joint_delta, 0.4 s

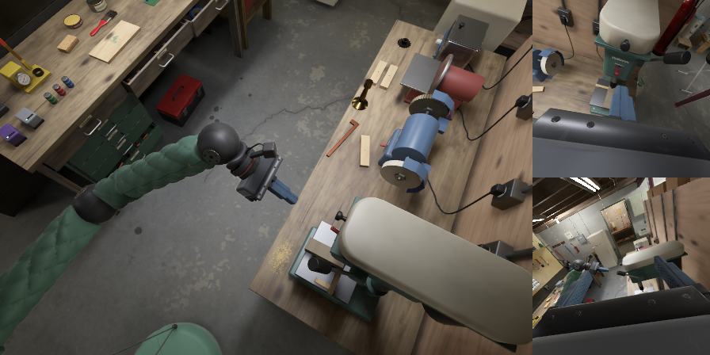R joints 20 80 64 140 84 -93 -130, 341 -499 810, 100 -5 -7, -6 -99 -15, 110. L joints 79 1 -49 80 -89 75 -20, 791 -324 570, -7 -83 -55, -100 6 4, 0. Torso joints 811. Camera 569 -369 1204, 36 17 -92, 39 -92 -2

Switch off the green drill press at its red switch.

R500502499501501501502500 L518450465431490502449500
